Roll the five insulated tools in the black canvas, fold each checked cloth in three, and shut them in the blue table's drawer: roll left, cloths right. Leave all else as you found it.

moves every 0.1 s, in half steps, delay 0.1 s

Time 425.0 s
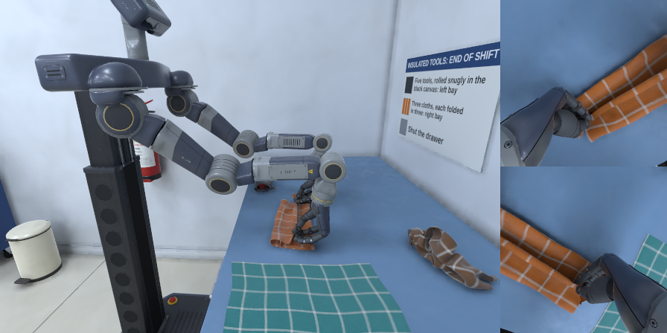C518 R531610424426564521563577488000t516540625i523552626m505550625r487547622l473549610e477564431 L541610482424564507437423512000t514459624i521452625m503449625r487453622l473451609e492560513

R498496498500500496500t500511496i498493497m500499499r500503500l499502500 L498496504500500496500t502492497i499504498m501502499r500497500l499498500
R498494498t500504498i498499499m500503500r500507500l499506500 L498496504t501498499i500497500m501498500r500493500l500495500
R496494498498500496500t499494499i499509500m499509500r500511500l499513501 L496496504500500496500t501507500i500494499m501492500r500489500l499486501
R496494498497500494500t499497500i499503499m499505500r500507500l500506500 L498494504499500494500t501504501i500490502m500495500r500493500l500494500
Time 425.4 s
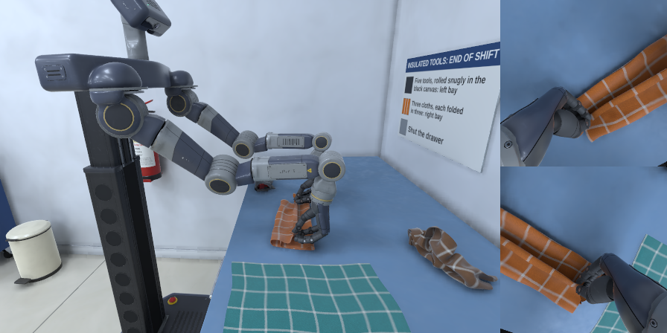C518 R531609424427565521564576488000t516540625i522554626m504552625r487550622l472552610e477564432 L541609482424565507436424512000t515459624i521450625m504447626r487450622l472449609e492560513

R496496500499500494500t499490500i499509499m500509500r500510500l500506499 L496496502499500494500t501510501i500487501m500490500r500490500l499491500
R496496500499500492500t500495500i500504499m500504500r500505500l501505499 L496496500499500492500t500504500i500493500m500496500r500495500l500496499
R498496500499500488500t500493500i500506500m500507500r500507500l500507500 L498496500499500488500t500507500i500493499m500494500r500493500l500493500
R500496502496500482500l500506500 L500496500498500482500t500503500i500497500m500498500r500497500l501496500
